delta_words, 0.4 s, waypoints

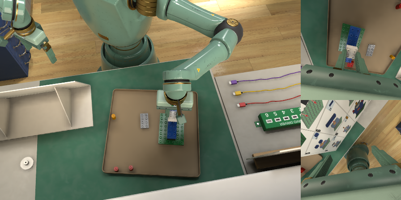R -415 760 619, 0 100 0, -86 0 52, 110. L 57 841 408, 0 100 0, -100 0 7, 24. Base. Camera 978, -2 88 48, 100 2 0

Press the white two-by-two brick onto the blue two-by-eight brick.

R right 0 L right 1 down 9 near 2 tipnear 1 close 24 B500500500
